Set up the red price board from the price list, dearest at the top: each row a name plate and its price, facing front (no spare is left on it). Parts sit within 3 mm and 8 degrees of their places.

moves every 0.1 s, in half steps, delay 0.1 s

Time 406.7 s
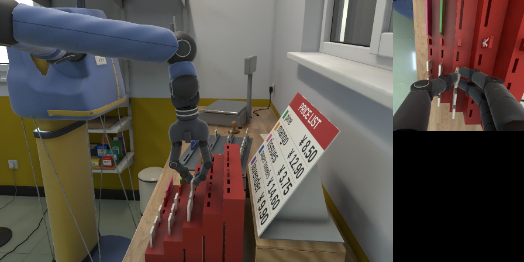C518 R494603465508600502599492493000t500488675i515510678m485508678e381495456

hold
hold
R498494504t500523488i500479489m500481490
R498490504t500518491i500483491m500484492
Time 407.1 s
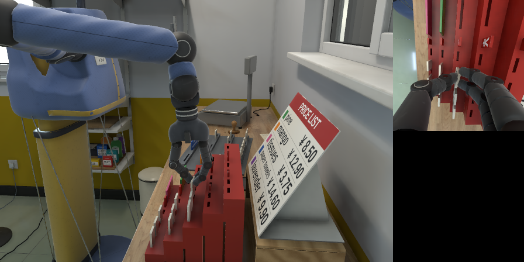C518 R494603465508600502599492493000t500488675i515510678m485508678e381495456

R498486504t500515493i500485493m500486494
R498486504
hold
hold
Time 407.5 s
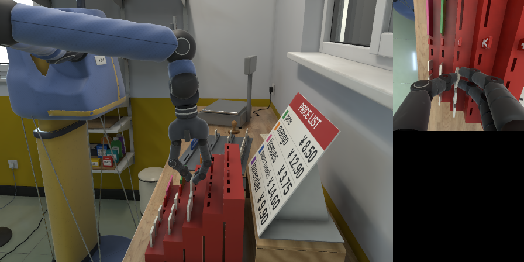C518 R493601465508600502599492493000t500487675i515510677m485508678e380494456

hold
R500498504494500501500
R500498507485502502500
R499500510482502501500
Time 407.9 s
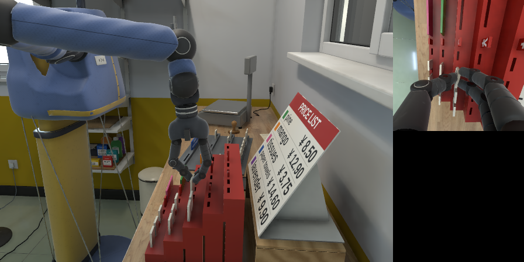C518 R494601465508600501599492493000t500487676i515510677m485508678e381494456

R498502508
R498504504
R498506501
R499508503
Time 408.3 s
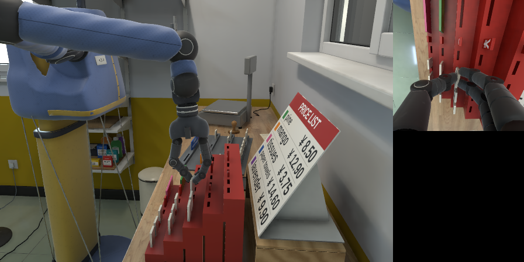C518 R494603466507599493599492493000t500487676i515510677m485508678e383494457

R498508504
R498510504t500518491i500483492m500484492
R499496503t500521490i500480491m500482491
Rt500521489i500480490
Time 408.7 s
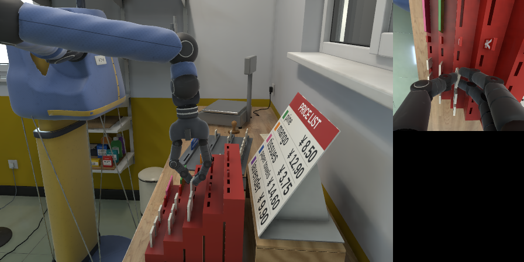C518 R494604466507599492599492493000t500488675i515510677m485507678e384494457

Rm500482491
hold
hold
hold
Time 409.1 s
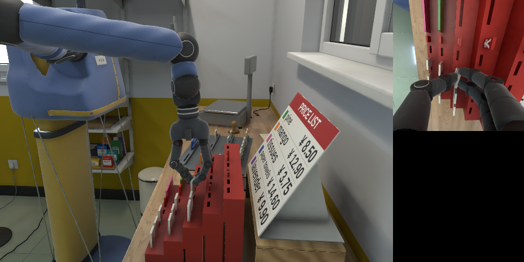C518 R494603466507599493599492493000t500488675i515510677m485507678e384494457

R497498502t500518492i500483492m500485493
R497502502t500515493i500485493m500487494
R498506504t500516493i500484493m500486494
R498508504t500519491i500482491m500484492
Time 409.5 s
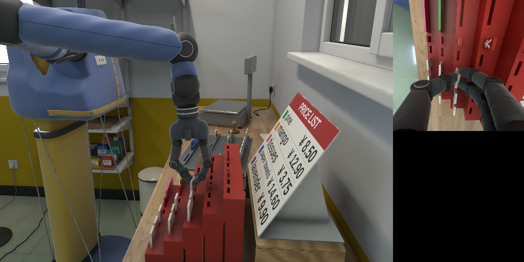C518 R494604466507599493599492493000t500488675i515510678m485507678e384494457

R499498503t500521490i500480490m500482491
R498496501t500522488i500479489m500481490
R498498501
hold
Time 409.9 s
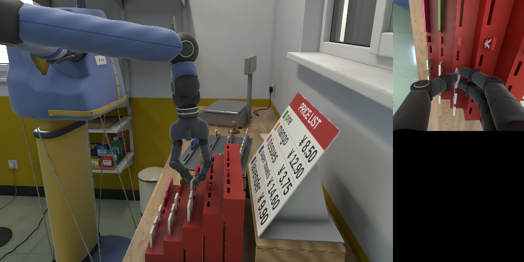C518 R494604466507599493599492493000t500488675i515510677m485507678e384494457

Rt500522489
hold
Rm500481491
R498492504t500517492i500484492m500486493
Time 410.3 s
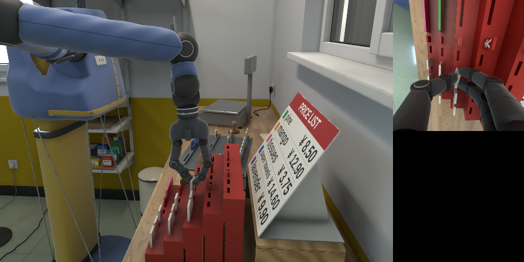C518 R494604466507599493599492493000t500488675i515510677m485507678e383494457

R498484504t500516493
R499482503t500515493i500485493m500487494
R499486503
R499490503
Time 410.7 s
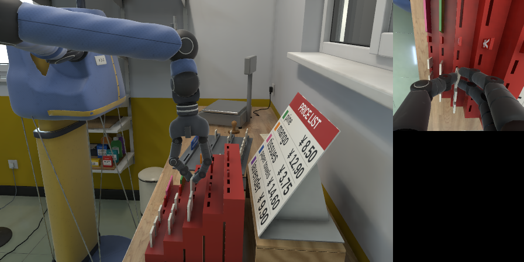C518 R494601466507599493599492493000t500487675i515510677m485507678e383494457

hold
hold
hold
R497498502500504500500
R495502503500510500500
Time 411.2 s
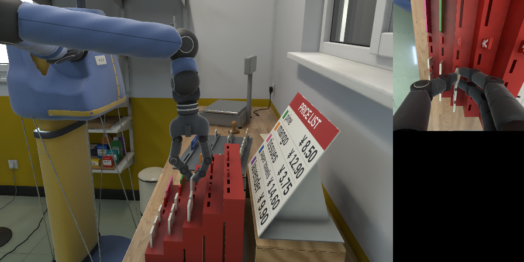C518 R494601466507599493599492493000t500487675i515510677m485507678e383494457

R497506502498512501500
R497508502
R498508504
R498508504
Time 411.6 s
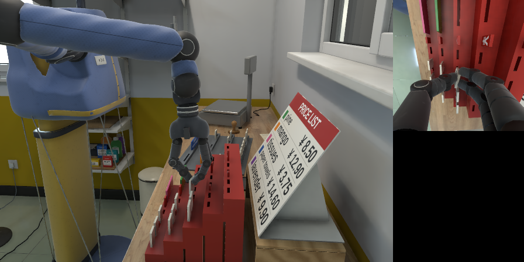C518 R493603465506599492599493487000t500487675i515510677m485507678e384494457

R498508504
R497510502t500517492i500484492m500486493
R498496501t500520491i500481491m500483492
Rt500521490i500480490m500482491
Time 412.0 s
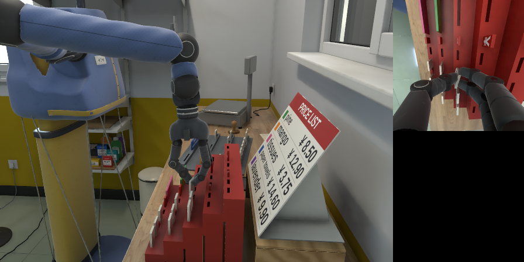C518 R493604466506599492599493487000t500488675i515510677m485507678e384495457

R499498503
hold
hold
hold
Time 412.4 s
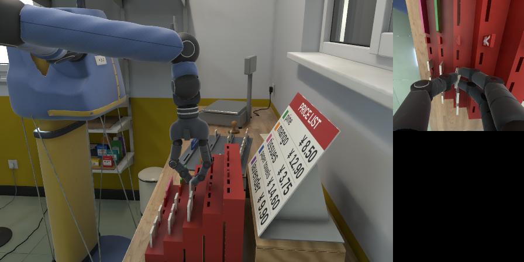C518 R493604465506599492599493487000t500488675i515510677m485507678e384495457

R498492504t500522489i500479490m500481491
R499488503t500520490i500480490m500482491
R499486503t500518492i500482492m500484493
Rt500515493i500484493m500487494
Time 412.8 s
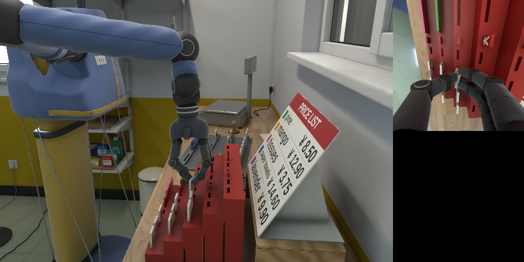C518 R493603465506599492599493487000t500488675i515510677m485507678e384495457

R498492504
hold
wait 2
R499498503
R499500505
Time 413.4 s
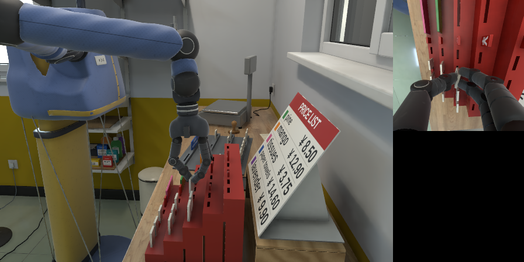C518 R493602465506599492599493487000t500487676i515510677m485508678e384494457

R499502505
R499504505
R499504503
R499506503
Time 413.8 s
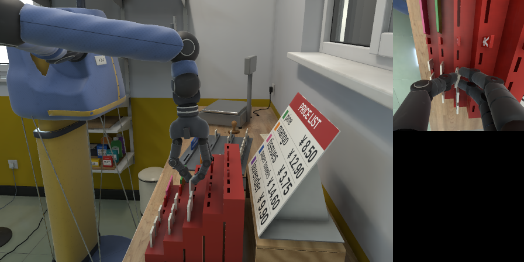C518 R493603466506599492599493487000t500487676i515510677m485508678e384495457

R499506503501498497500
R498510504t500518492i500482491m500485493
R497496502500500500500t500521489i500479489m500482491
Rt500521490
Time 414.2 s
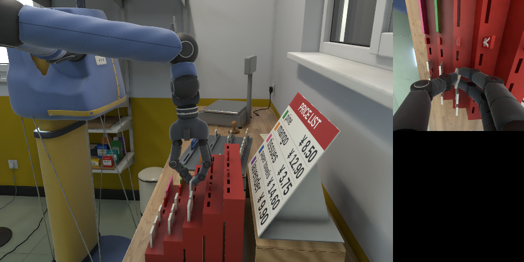C518 R493604466507599492599492488000t500488675i515510677m485507678e384495457

Ri500479490
hold
hold
hold
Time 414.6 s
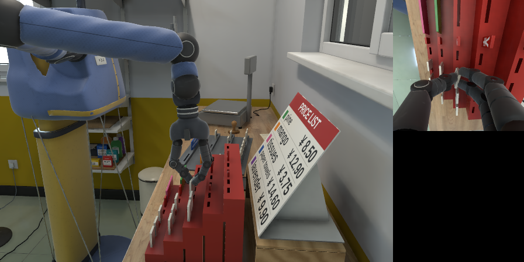C518 R493604466507599492599492487000t500488675i515510677m485507678e384495457

R499492503t500516493i500483492m500486494
R499486503t500515493i500484492m500487494
R499484503
R498488504i500484493
